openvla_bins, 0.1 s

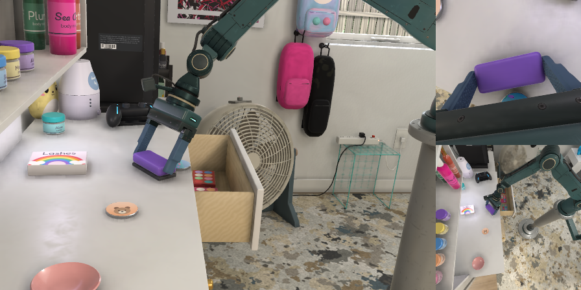R -132 30 988, -43 90 -4, -66 -28 70, 99. Camera 1163, 7 -94 -32

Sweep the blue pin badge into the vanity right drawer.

140 125 139 128 128 128 207
